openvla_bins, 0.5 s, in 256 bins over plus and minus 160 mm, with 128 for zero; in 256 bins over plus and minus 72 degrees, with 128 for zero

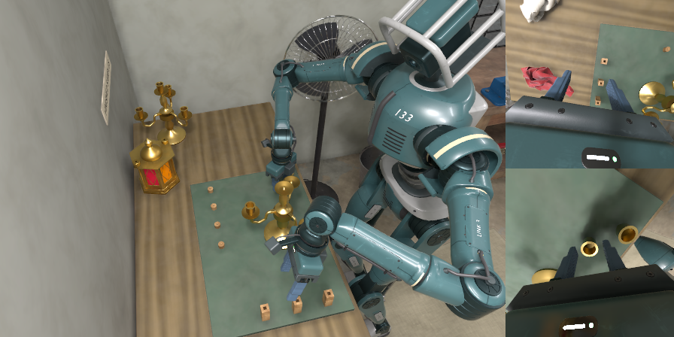R 98 53 1373, 4 70 72, 64 -56 52, 47. L 81 251 880, -26 77 58, -12 -62 77, 66. Base. Camera 1081, -3 -70 -72

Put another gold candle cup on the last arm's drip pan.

128 137 137 127 128 128 110 128 128 128 128 128 128 153 128 128 128
